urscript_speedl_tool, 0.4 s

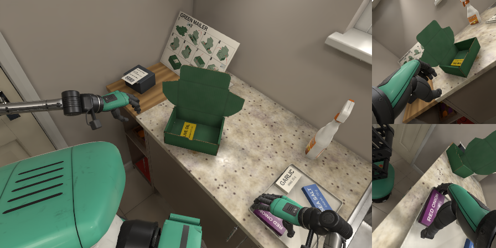R 332 775 252, 3 100 5, -72 -2 69, 96, tips 15 -20 118, 21 114 120, 4 114 121, -12 115 117, -28 112 97. L -171 630 578, 29 93 24, -74 38 -55, 37, tips 15 -21 124, 21 -73 126, 3 -72 126, -13 -73 121, -27 -76 110. Base. Camera 1708, 4 76 65, 100 -5 0

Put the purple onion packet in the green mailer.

speedl(in_tool([0.000, -0.026, 0.001, 0.00, 0.00, 0.00]), a=5) # right
rq_move(0) # right
set_thumb([0.000, 0.000, 0.000]) # right
set_index([0.000, 0.000, 0.000]) # right
set_middle([0.000, 0.000, 0.000]) # right
set_ring([0.000, 0.000, 0.000]) # right
set_little([0.000, 0.000, 0.000]) # right
speedl(in_tool([0.000, 0.000, 0.000, 0.00, 0.00, 0.00]), a=5) # left
rq_move(157) # left
set_thumb([0.000, 0.000, 0.000]) # left
set_index([0.000, 0.000, 0.000]) # left
set_middle([0.000, 0.000, 0.000]) # left
set_ring([0.000, 0.000, 0.000]) # left
set_little([0.000, 0.000, 0.000]) # left
set_base([0.000, 0.000, 0.000])
